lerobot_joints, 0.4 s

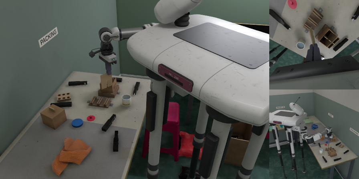R joints 56 106 -79 121 -71 91 -23, 634 50 196, 1 0 -100, 100 0 1, 1. Torso joints 615. Base. Camera -415 649 915, 66 -49 -57, -60 -80 -2
{"j1.pos": 56.2, "j2.pos": 106.3, "j3.pos": -78.9, "j4.pos": 121.2, "j5.pos": -70.7, "j6.pos": 90.7, "j7.pos": -23.1, "grip.pos": 1, "t1.pos": 614.8, "forward.pos": 0.0, "left.pos": 0.0, "turn_left.pos": 0.0}

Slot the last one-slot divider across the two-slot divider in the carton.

{"j1.pos": 56.7, "j2.pos": 108.8, "j3.pos": -79.7, "j4.pos": 116.0, "j5.pos": -68.9, "j6.pos": 90.6, "j7.pos": -11.2, "grip.pos": 0, "t1.pos": 614.8, "forward.pos": -0.1, "left.pos": -0.2, "turn_left.pos": 0.0}
